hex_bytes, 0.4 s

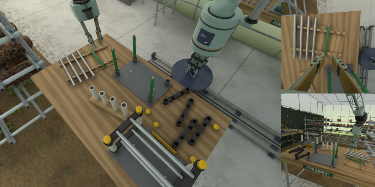R -274 596 753, 7 99 -8, 82 -1 57, 34. Camera 777, 1 85 53, 100 -1 0

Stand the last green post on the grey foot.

C0E74BA9A7ED5677FCCEB
